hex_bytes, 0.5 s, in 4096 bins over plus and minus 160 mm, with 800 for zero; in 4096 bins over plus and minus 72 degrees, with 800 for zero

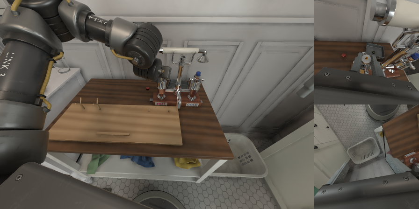R 462 187 225, 0 100 0, -96 0 28, 110. L 24 271 504, 26 53 81, 95 0 -30, 26. Base. Head 16 44. Camera 459, 0 70 72, 100 0 0

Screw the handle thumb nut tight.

8008008008008008000007EF7F180D5687F19A5E8C800800800800800
